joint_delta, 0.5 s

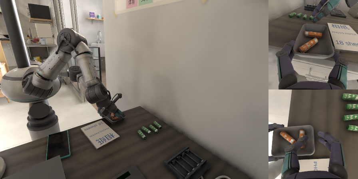R joints 146 14 -55 120 -90 50 138, 293 -391 47, 61 7 -79, 11 -99 -1, 20, tips 0 -16 96, 8 15 96, -8 16 96. L joints 84 -23 70 66 6 8 0, 283 -301 17, 14 -94 -32, -99 -15 0, 67, tips 0 39 97, 8 -40 97, -8 -37 97. Torso joints 91. Camera 29 -843 381, 56 74 -37, 81 -59 4

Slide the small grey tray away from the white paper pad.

R478531518499532495444499t500500500i500500500m500500500 L500500500500500500500502t500501500i500499500m500499500
